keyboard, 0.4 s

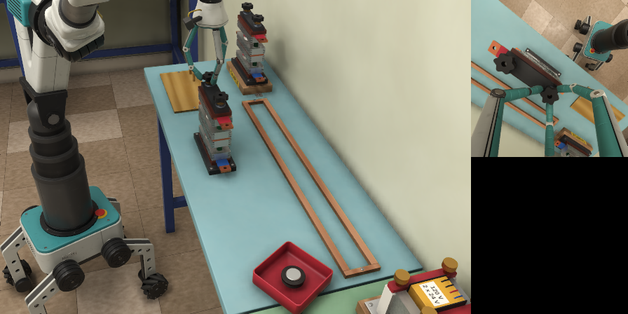R -43 615 1123, 0 100 0, -41 0 91, 31, tips 0 -22 199, 19 11 199, -19 11 199. Camera 828, 2 61 79, 100 -4 0

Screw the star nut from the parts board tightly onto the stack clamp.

> a1 f1 q24 z5 thumb 0 -12 2 index 13 8 4 middle -12 8 3
